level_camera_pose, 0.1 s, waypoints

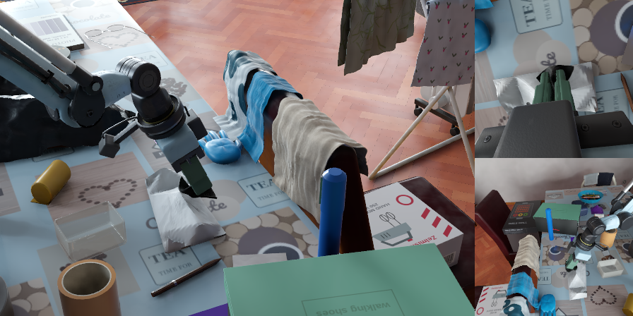R -65 651 901, 34 93 15, 41 0 -91, 9. Camera 1379, -1 56 83, 100 1 0
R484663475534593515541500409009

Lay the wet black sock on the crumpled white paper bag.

R477663472546586522543500410006
